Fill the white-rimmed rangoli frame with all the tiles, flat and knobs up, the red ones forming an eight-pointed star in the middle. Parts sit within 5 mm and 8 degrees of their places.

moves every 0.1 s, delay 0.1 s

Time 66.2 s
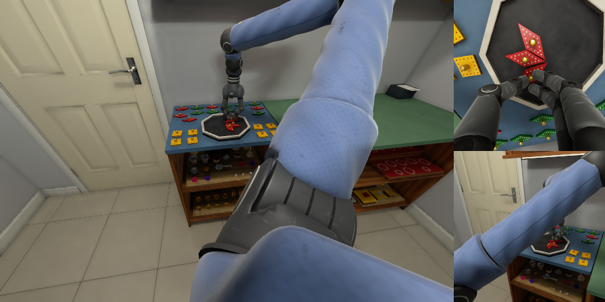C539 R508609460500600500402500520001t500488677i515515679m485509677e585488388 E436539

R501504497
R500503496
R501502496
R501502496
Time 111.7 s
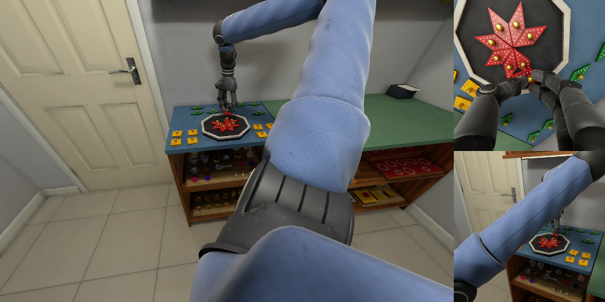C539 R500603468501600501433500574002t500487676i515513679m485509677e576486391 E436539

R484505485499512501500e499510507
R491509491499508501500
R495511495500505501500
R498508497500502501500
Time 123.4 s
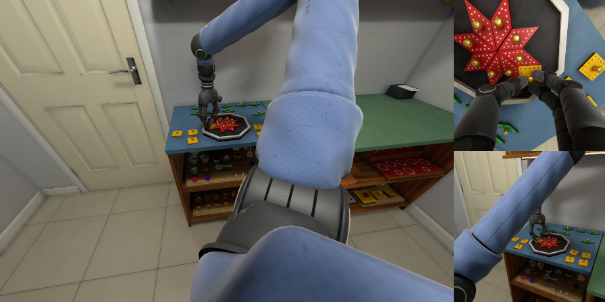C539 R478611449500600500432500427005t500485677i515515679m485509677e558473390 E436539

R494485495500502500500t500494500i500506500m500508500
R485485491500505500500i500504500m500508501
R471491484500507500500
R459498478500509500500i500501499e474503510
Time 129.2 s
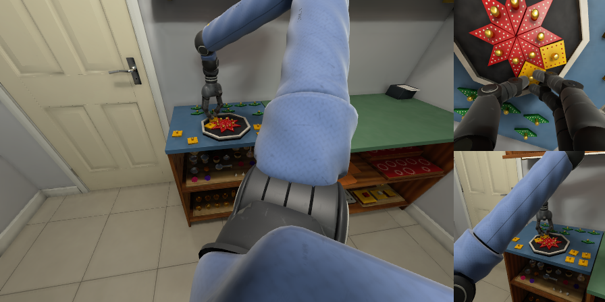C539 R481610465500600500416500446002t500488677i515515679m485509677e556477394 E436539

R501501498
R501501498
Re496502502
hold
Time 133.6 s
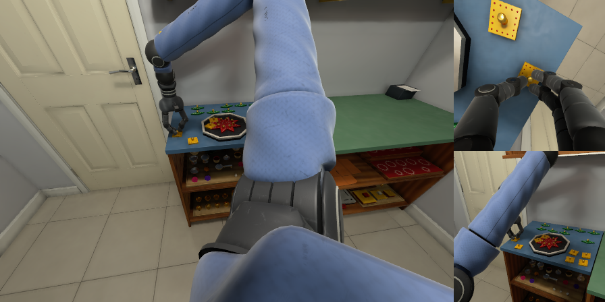C539 R436615435500600500412500452004t500485676i515513678m485509678e529477399 E436539

Rt500503499
hold
hold
R501495499
R501488499
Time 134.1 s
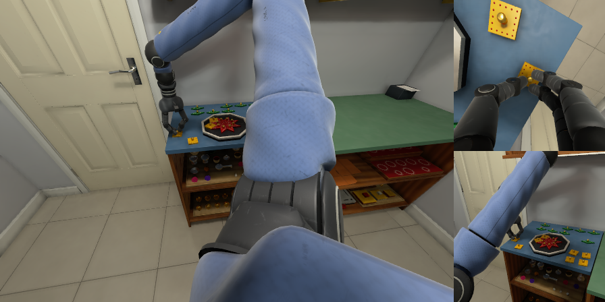C539 R436615435500600499412500452003t500486676i515513678m485509677e528477399 E436539

R504479499
R509473498
R517474498501499500500
R524480499500498500500e519492492
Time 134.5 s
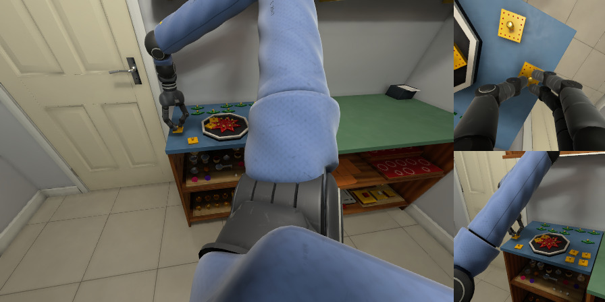C539 R439607435499600500412499452003t500486676i515514679m485509677e532474396 E436539

R534487500500498499500
R541492500500498499500
R546496500500498499500
R549498500500498500500
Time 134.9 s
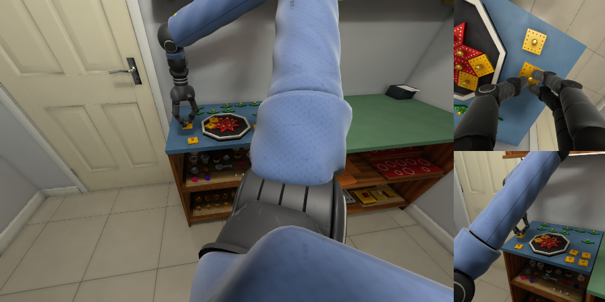C539 R454603435499600500414499449003t500486676i515514679m485509677e545471392 E436539

R549498500500498499500
R549498499500498499500e535501488
R545498500e530499487
R540498499500499499500
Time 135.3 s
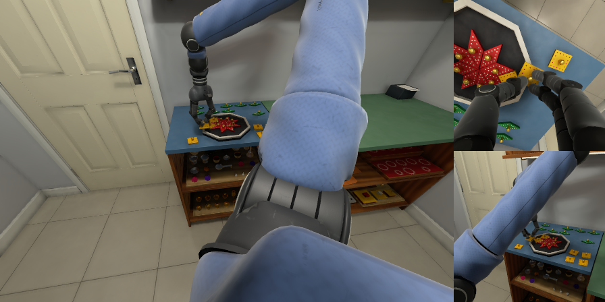C539 R474603436499600500416499447003t500486676i515514679m485509677e563472388 E436539

R531501500500498499500
R521505499
R512509499500499499500
R507511499
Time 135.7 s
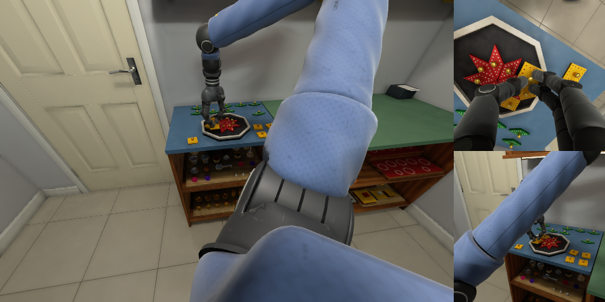C539 R485605436499600500417499445003t500486676i515514679m485509677e573472383 E436539

R503509499
R501505499
R500501499
hold
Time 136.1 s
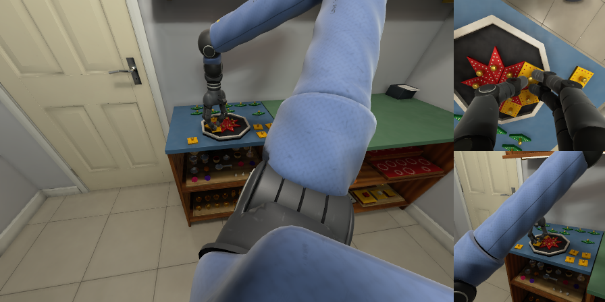C539 R486609436500600499417500445003t500486676i515514679m485509677e573474385 E436539

hold
R501499499
hold
Rt500501500i500496498
hold
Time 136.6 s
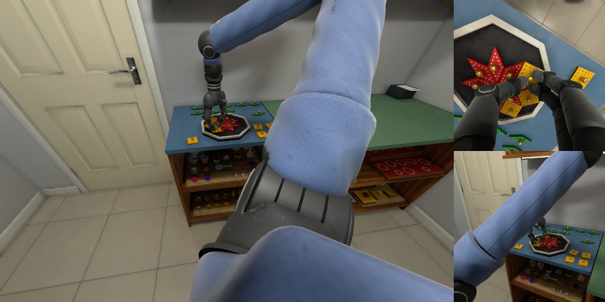C539 R486609436500600500417500445003t500486676i515514679m485509677e573475385 E436539

hold
hold
R500499498
R500502498
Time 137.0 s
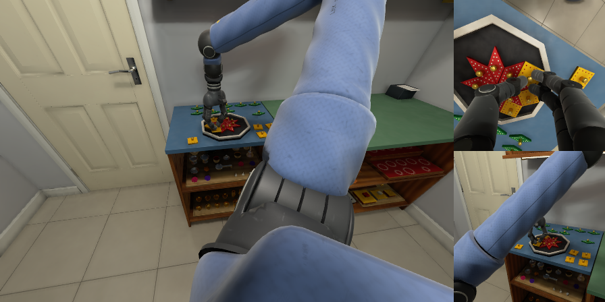C539 R486609436500600500417500445003t500485677i515513678m485509677e573475385 E436539

R500504499
R500504499
R501503499
R501502499
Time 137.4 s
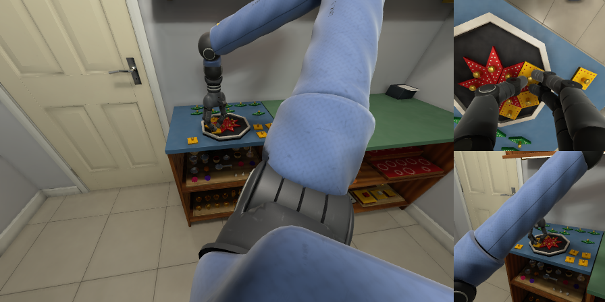C539 R486611436500600500417500445003t500485677i515513678m485509677e573476386 E436539

R501501499
R500500499
hold
hold
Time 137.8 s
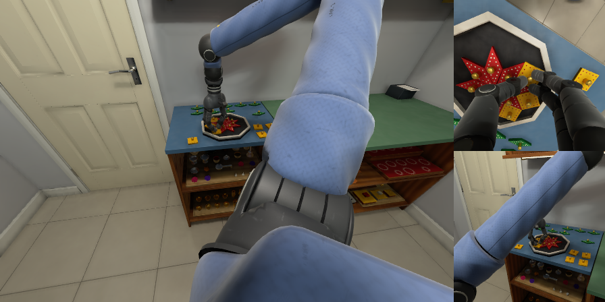C539 R486612436500600499417500445003t500485677i515513678m485509677e573476386 E436539

hold
Ri500499500
Rt500499500i500499500
Rt500498500i500502500m500502500
Rt500497500i500503500m500503500
Rt500497500i500504500m500504500
Rt500497500
Ri500501500
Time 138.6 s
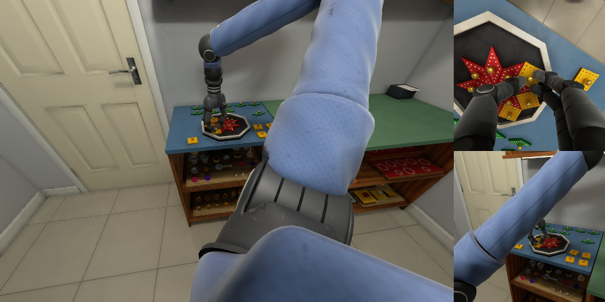C539 R486612436500600500417500445009t500482676i515516678m485512677e573476386 E436539

Rt500498500
R501498499t500499500
R501497499
R500494499t500498500i500502500m500505500
R500489499m500506501
R498486498500499500500t500499500i500502500
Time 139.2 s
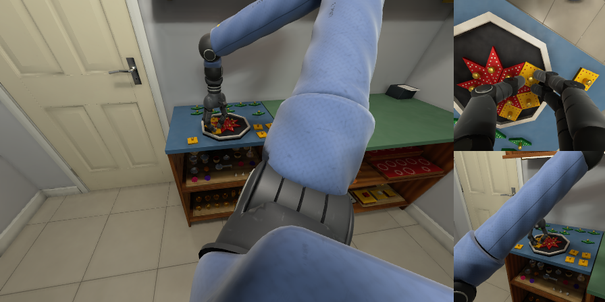C539 R486611436500600500417500445013t500480677i515517678m485514677e573476386 E436539

R496484496
R489487492500499500500e492494499
R481491487501498500500m500501500
R472495482500497500500
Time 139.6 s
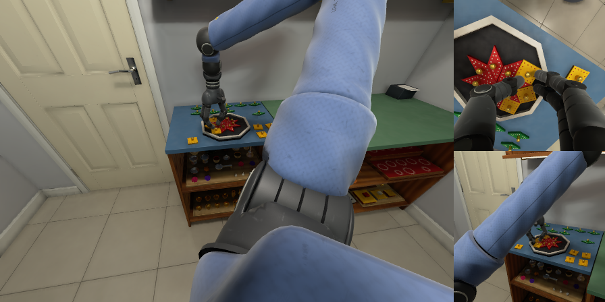C539 R484606435500600500417500444018t500479677i515519678m485519678e572473384 E436539

R464497478
R460500476500498500500
R461502476500497500500
R467505479
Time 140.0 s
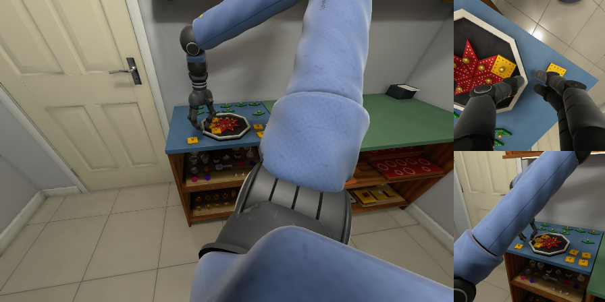C539 R470605427501600500419501441018t500479677i515519678m485519678e563472387 E436539

R476509484500498501500
R485510490
R492506494500499501500
R497502497
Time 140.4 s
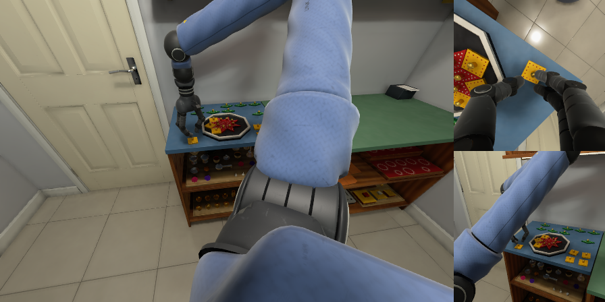C539 R459609420501600500421501438018t500479677i515519678m485519678e554473391 E436539

R499500498
hold
hold
hold
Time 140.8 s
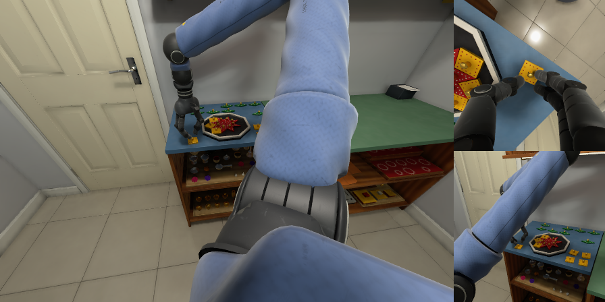C539 R458610420500600500421500438018t500479677i515519678m485519678e553474392 E436539

hold
R500503499
R500508499500499500500t500504500i500495500m500495500e496505505
R500510499t500505500e496506506
R500507499t500505500i500494500m500495500e498506505
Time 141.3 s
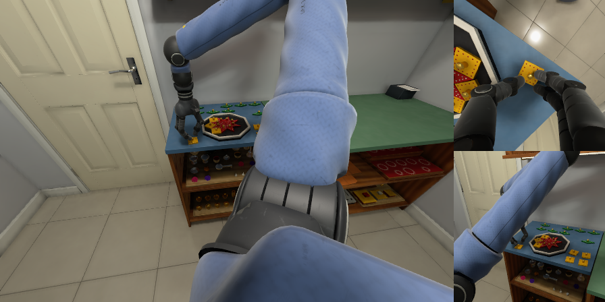C539 R458613420500600500422500437014t500481677i515517678m485517678e553474393 E436539

R501504499t500505500i500494500m500494500e500506504
R501502499t500505500i500494500m500495500e500504503
R500501499t500499500i500499500m500494500
R500502499t500501500i500497499m500499500
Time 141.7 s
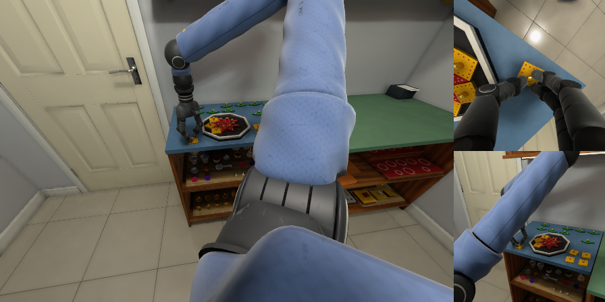C539 R458615420500600500422500437004t500486677i515513679m485511678e552475394 E436539

R500502499t500504498i500495498m500499499
R501502499i500496499
Rm500499499
Rt500504499
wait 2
R501496499
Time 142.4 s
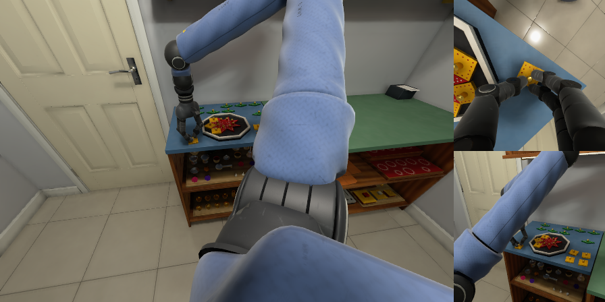C539 R458615420500600500422500437003t500485677i515512679m485509677e551476394 E436539

R501489499
R504479499500497500500
R509473500500493500500
R517474503500489500500
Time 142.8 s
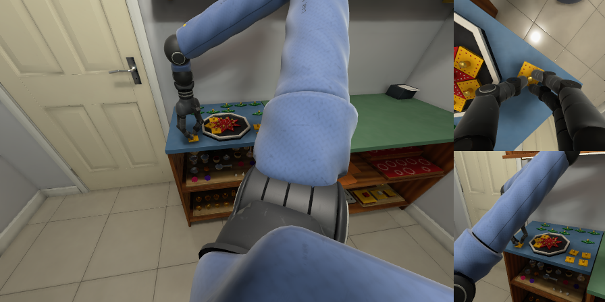C539 R459610420500600500424500435003t500486677i515513679m485509677e553474392 E436539

R526480506500485500500
R536487509500483500500e526493485
R544492511500482500500e529493483
R549495512501482500500
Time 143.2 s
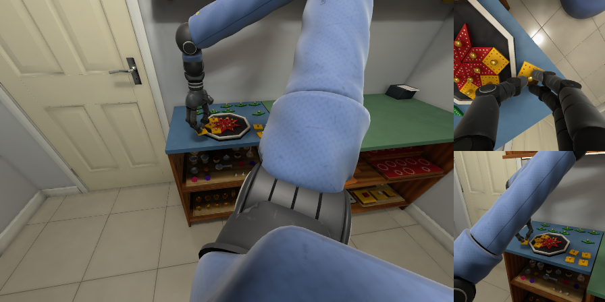C539 R471603423500600499440499420003t500486677i515513679m485509677e563469385 E436539

R550497513501482499500
R548499512501482499500
R543499510500482499500
R533501508500484499500
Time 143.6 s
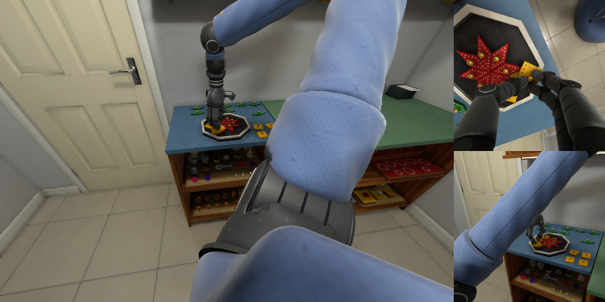C539 R491603429499600500463499407003t500486677i515513679m485509677e576467377 E436539

R523505505501486499500
R513509503501491499500
R507510501501495499500
R503509499
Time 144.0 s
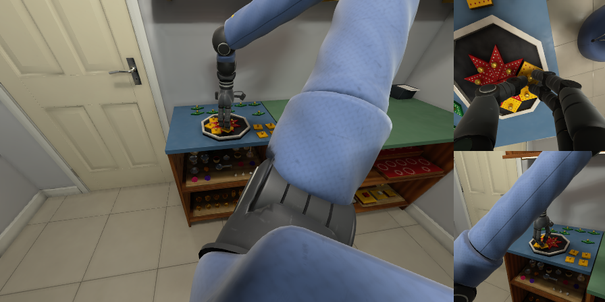C539 R500606431500600500480500402003t500486677i515513679m485509677e580466373 E436539

R501505498500499500500
R500501499
R500499499
R500499499
Re498501502
